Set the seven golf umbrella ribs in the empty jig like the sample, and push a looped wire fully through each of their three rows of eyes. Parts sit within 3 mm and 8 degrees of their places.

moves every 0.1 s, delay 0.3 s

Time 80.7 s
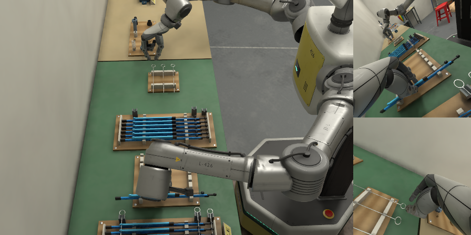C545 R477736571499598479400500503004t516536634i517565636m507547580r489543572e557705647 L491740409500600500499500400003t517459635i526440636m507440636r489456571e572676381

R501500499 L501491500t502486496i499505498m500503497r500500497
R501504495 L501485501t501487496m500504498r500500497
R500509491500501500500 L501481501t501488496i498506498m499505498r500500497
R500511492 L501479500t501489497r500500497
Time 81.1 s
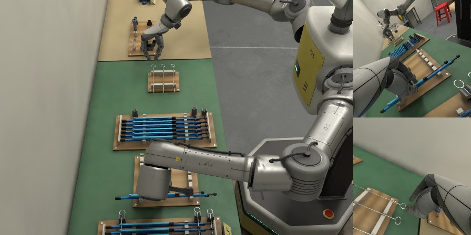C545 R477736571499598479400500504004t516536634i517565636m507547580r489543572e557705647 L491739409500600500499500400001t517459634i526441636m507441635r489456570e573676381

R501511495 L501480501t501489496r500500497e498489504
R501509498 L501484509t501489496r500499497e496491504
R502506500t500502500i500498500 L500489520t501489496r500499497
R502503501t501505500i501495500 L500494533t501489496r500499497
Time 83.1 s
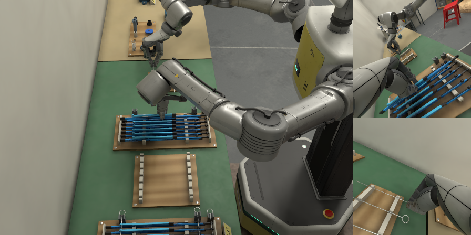C545 R478742568499598479400500504000t518545634i518554635m507547574r489544566e556708646 L489730484501600500499500400000t517458634i525441636m506442635r489454560e552667402

Ri500496499r500500499 L501501504t499489497
Rt500504499 Lt499489497
Rt500504499i501496499 Lt499489496
Lt499489496
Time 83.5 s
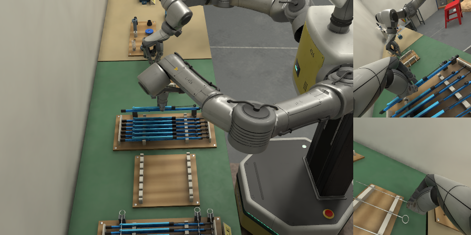C545 R478742568499598479400500504000t518545634i518554635m507547573r489544565e556708646 L488731494500600500499500400000t517458634i525441636m506442635r489454560e547668408

L501499500500500501500t498489496
Rt500504499i500498499 L501503499502500501500t498489496
L501509498506501500500t498489496
L501513497506501499500t498489496
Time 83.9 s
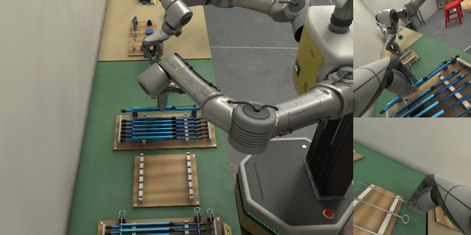C545 R478742568499598479400500504000t517544634i519553635m507547573r489544565e556708646 L488732494500600500499500400000t517458634i525441636m506442635r489454560e547668408

L501513498504501499500t498489496
L501509500t498489497
L501506500t498489497
L501503500t498489496
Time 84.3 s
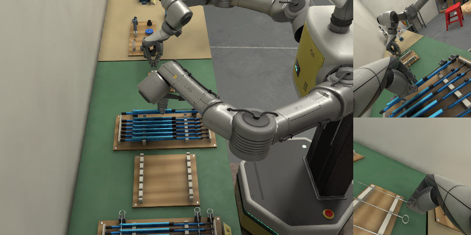C545 R478742568499598479400500504000t518545634i518554635m507547573r489544565e556708646 L488735493500600506498506400000t517458634i525441636m506442635r489454560e547672406

L501502500t498489496
L501501500t499495498i500503499m500502499
L501501500t500500501i500501500m500501500
Lt500501500i500499500m500499500
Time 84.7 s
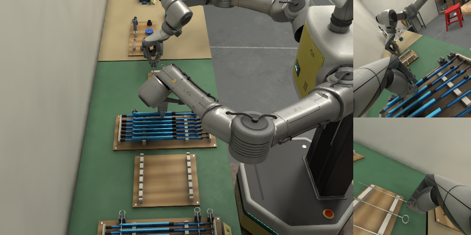C545 R478742568499598479400500504000t518545634i518554635m507547573r489544565e556708646 L488738493501600507498507400000t517458634i525441636m506442635r489454560e547675406

Lt500501500
L501500500t500502500i499499500m500499500
L501499500i500499500m500499500
L501498501t499507500i500495499m500495499r500500501
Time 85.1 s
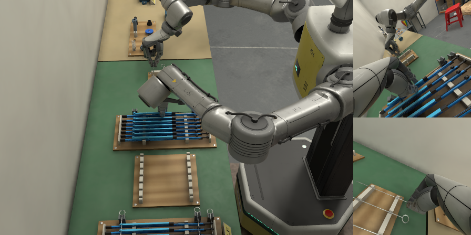C545 R478742568499598479400500504000t518545634i518554635m507547573r489544565e556708646 L488739494501600507498507400002t517458635i526439636m506440636r489454560e547675406

L501497501t499508500r500502505
L501496500t499508500i500497500r500503507
L501494499t499507500r500503507
L501491499r500501506e499494503
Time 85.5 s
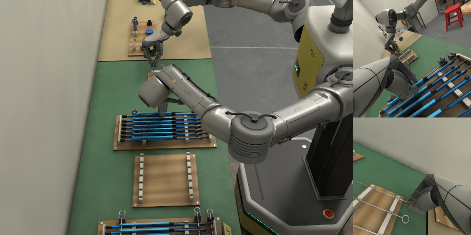C545 R478742568499598479400500504000t518545634i518554635m507547573r489544565e556708646 L488738494501600507498507400007t517460634i525437635m506437635r489454560e547675406

L501487500
L501485495t499506501i500496500m501495501r500499503
L502486486i500492500m501492501
L502487473499500500500t499507500i500490500m500490500
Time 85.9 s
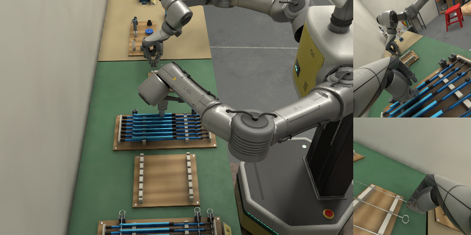C545 R478742568499598479400500504000t518545634i518554635m507547573r489544565e556708646 L488736494500600507498507400016t516467634i525435636m506435635r489457569e547673406

L502487462t499508500i500489500m500489500
L503487453499500500500t498510500i500489500m500489500e518495480
L503486448499500500500t499507500
R501498500 L503486445498500500500
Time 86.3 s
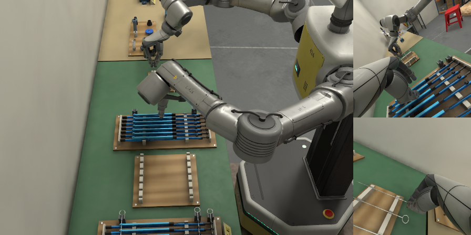C545 R478742568499598479400500504000t518545634i518554635m507547573r489544565e556708646 L489730487500600506498506400032t515473634i525426636m507426635r489456571e550671403

R501495500 L503487444
R501491500 L503488444e518497484
R501487499 L503489444498499500500e517496486
R498485495 L503489444e515497488
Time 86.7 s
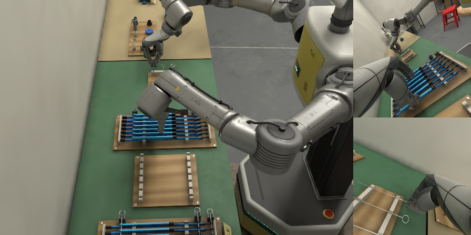C545 R478742568499598479400500504000t518545634i518554635m507547573r489544565e556708646 L489725465500600505498505400049t513481634i525417636m507416636r489456571e558669394

R493484487 L503489444e513499490
R487484475 L502490444498500499500e511498493
R480485465 L502491445
R476487458 L502492446498500500500
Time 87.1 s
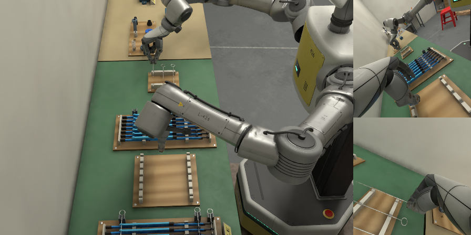C545 R477737566499598479400500504000t518545634i518554635m507547573r489544565e555706645 L490721443499600503499503400049t513482634i525416636m507416636r489456571e567668386

R475490455 L503493450498500500500
R479495461 L503496458
R484501470 L502498468
R490504482500500501500 L502500481
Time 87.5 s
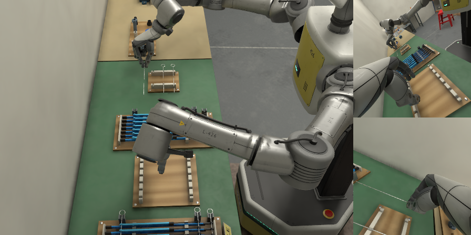C545 R468732552500598479400501504000t518545634i518554635m507547573r489544565e544704634 L490718420500600502499502400049t513482634i525416636m507416636r489456571e572667383

R496502492i501496499 L501500493
hold
hold
hold
